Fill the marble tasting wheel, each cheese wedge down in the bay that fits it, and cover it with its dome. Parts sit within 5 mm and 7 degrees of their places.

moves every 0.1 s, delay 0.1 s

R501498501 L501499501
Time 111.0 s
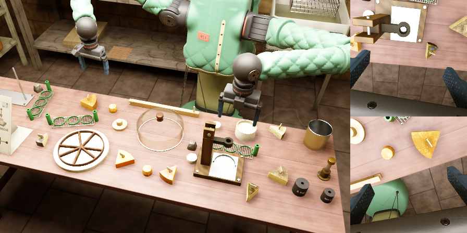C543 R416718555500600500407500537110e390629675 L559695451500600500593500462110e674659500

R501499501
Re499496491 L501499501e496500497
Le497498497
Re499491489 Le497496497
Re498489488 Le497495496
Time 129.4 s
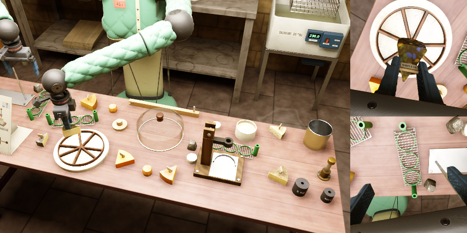C543 R337718550500600500400500507110e274606645 L397731479500600500484500599026e505651539

L485528499
L494528500
L500521500
L501515501
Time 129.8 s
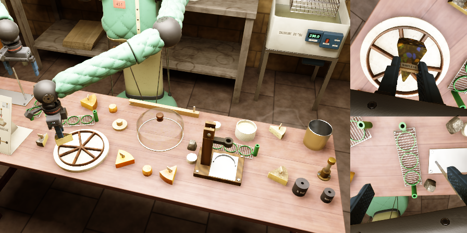C543 R337718550500600500400500507110e274606645 L390743478500600500479500598026e499658538

L501506501
hold
hold
hold
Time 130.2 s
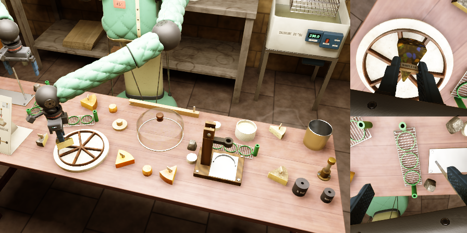C543 R337718550500600500400500507110e274606645 L390746478500600499479501598026e499660538

hold
hold
L502498501
hold
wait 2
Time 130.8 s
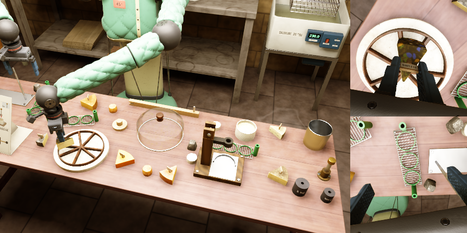C543 R337718550500600500400500507110e274606645 L391746478500600500479500598026e499660538

L500502503
L498506504
L498512504500501500500
L499515502
L500516502
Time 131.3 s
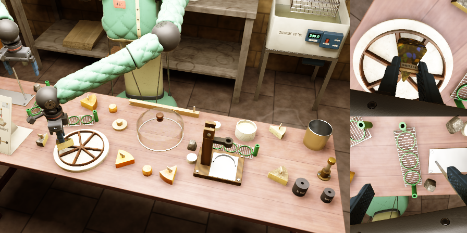C543 R337718550500600500400500507110e274606645 L390750479500600500480500598026e498663538

L501512501
L501508501
L501505501
hold
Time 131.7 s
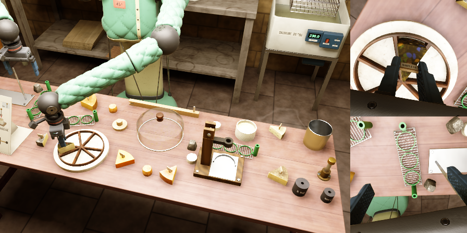C543 R337718550500600500400500507110e274606645 L390755479500600500480500598026e497665538

hold
hold
hold
L501499501500500500518
hold
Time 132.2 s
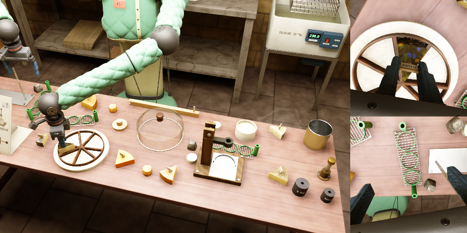C543 R337718550500600500400500507110e274606645 L390756479500600500480500598027e497665538

hold
hold
L501493501
L501485501
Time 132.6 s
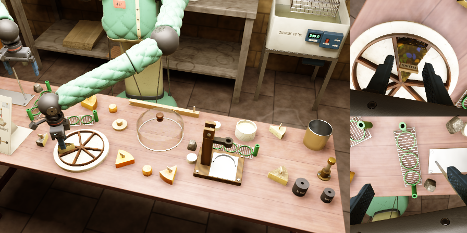C543 R337718550500600500400500507110e274606645 L390756479500600500480500598044e497665538

L501475501
L501466502
L502464510
L504470523500501500500e507483501
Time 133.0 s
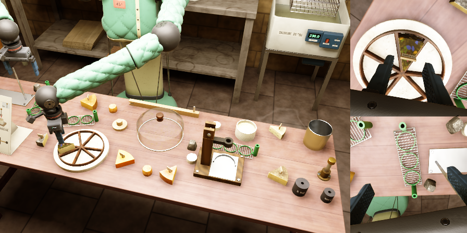C543 R337718550500600500400500507110e274606645 L390744480500600500480500598044e500659538

L506479537e513484501
L507486547500502500500e517488501
L508492552501503500500e517492501
L508494555501503500500
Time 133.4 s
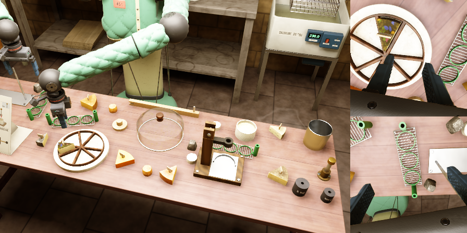C543 R337718550500600500400500507110e274606645 L392738497500600499483501599044e509650539

L508497555501503500500
L508499554
L508499554500502500500
L508499556500503500500
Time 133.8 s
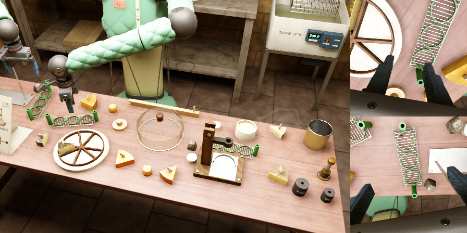C543 R337718550500600500400500507110e274606645 L395737520500600499486501599044e516646540

L508500554501503500500e505495501
L508501555501502500500
L508503553501502500500
L507505548500502500500
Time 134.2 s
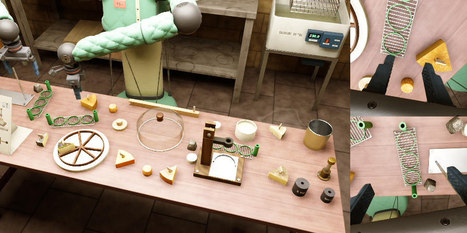C543 R337718550500600500400500507110e274606645 L399738542500600499490500599044e519643540

L506508540500502500500
L505510533501502500500
L504512523
L502512514
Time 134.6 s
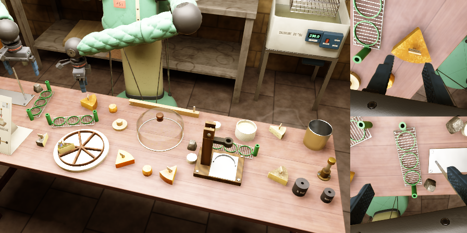C543 R337718550500600500400500507110e274606645 L400743555500600500492500600044e518644540

L501508506500500500500
L501503503
hold
L501499501
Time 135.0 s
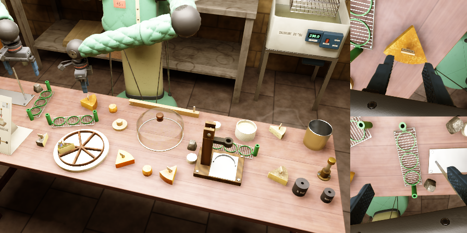C543 R337718550500600500400500507110e274606645 L401745557500600500492500600044e518645540

hold
hold
hold
L500499501
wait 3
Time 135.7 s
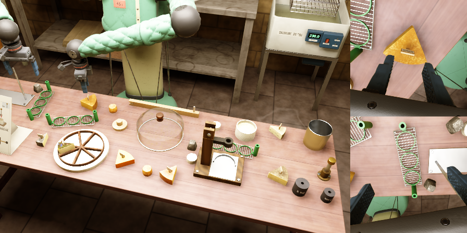C543 R337718550500600500400500507110e274606645 L400745557500600500492500600044e517646540

L501511500
L502523500e493516497
L502530500e491519497
L501528499
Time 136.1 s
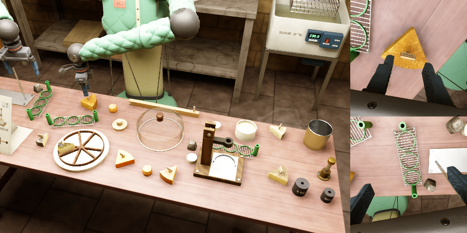C543 R337718550500600500400500507110e274606645 L400753556500600500492500600044e516649539

L501522501
L501512501
L501504501
hold
